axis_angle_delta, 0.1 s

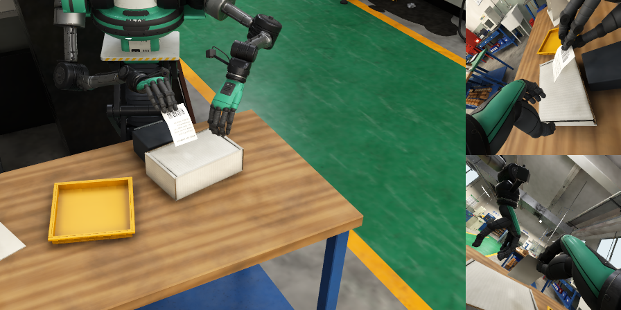R 595 131 1047, 74 45 -50, 42 28 87, 0, tips 15 41 124, 22 52 126, 4 53 125, -12 49 121, -28 49 109. L 607 275 997, -6 2 -100, -84 54 6, 57, tips 15 -10 124, 21 -82 125, 4 -83 125, -12 -83 122, -27 -85 109. Base. Camera 2150 194 1973, -82 6 -57, 6 100 2

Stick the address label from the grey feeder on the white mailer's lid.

right position: 3.1 2.5 -1.5; rotation: -0.45 -0.46 0.77 0.3; gripper: 0.0; thumb: 0.0 0.6 -0.2; index: -0.1 -0.5 -0.1; middle: 0.0 -0.4 -0.2; ring: 0.0 0.0 0.0; little: 0.0 0.0 0.0
left position: 1.5 0.8 0.1; rotation: 0.57 0.67 0.47 5.3; thumb: 0.0 0.0 0.0; index: 0.0 0.0 0.0; middle: 0.0 0.0 0.0; ring: 0.0 0.0 0.0
base: 0.0 0.0 0.0
